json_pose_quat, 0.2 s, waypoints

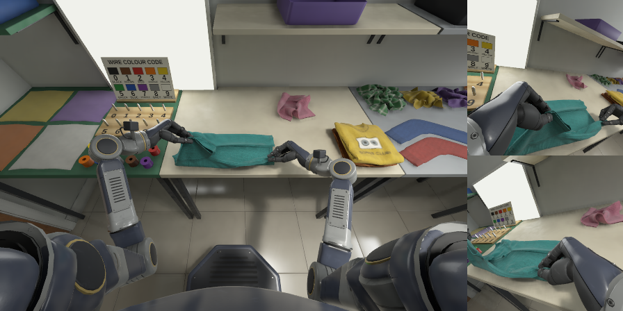R 473 -143 821, 5 82 -57, 100 0 9, 0, tips 14 37 125, 20 49 125, 5 49 126, -12 47 122, -27 49 109. L 491 153 910, 5 -82 -57, -100 0 -9, 0, tips 14 -36 125, 18 -51 125, 4 -49 126, -12 -47 122, -27 -49 109. Base. Head 0 55. Camera 105 0 1356, 57 0 -82, 0 -100 0
{"right": {"position": [0.473, -0.143, 0.821], "rotation": [0.301, -0.611, -0.642, -0.353], "gripper": 0.000, "thumb": [0.014, 0.037, 0.125], "index": [0.020, 0.049, 0.125], "middle": [0.005, 0.049, 0.126], "ring": [-0.012, 0.047, 0.122], "little": [-0.027, 0.049, 0.109]}, "left": {"position": [0.491, 0.153, 0.910], "rotation": [0.298, 0.613, -0.640, 0.354], "gripper": 0.000, "thumb": [0.014, -0.036, 0.125], "index": [0.018, -0.051, 0.125], "middle": [0.004, -0.049, 0.126], "ring": [-0.012, -0.047, 0.122], "little": [-0.027, -0.049, 0.109]}, "base": [0.000, 0.000, 0.000], "head": [0.002, 0.958]}

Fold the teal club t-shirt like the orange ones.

{"right": {"position": [0.474, -0.143, 0.822], "rotation": [0.307, -0.614, -0.639, -0.347], "thumb": [0.018, 0.065, 0.114], "index": [0.019, 0.035, 0.119], "middle": [0.005, 0.040, 0.121], "ring": [-0.013, 0.047, 0.121], "little": [-0.027, 0.050, 0.109]}, "left": {"position": [0.494, 0.153, 0.910], "rotation": [0.304, 0.616, -0.638, 0.348], "thumb": [0.017, -0.063, 0.114], "index": [0.019, -0.035, 0.120], "middle": [0.005, -0.041, 0.121], "ring": [-0.012, -0.048, 0.122], "little": [-0.027, -0.050, 0.109]}}
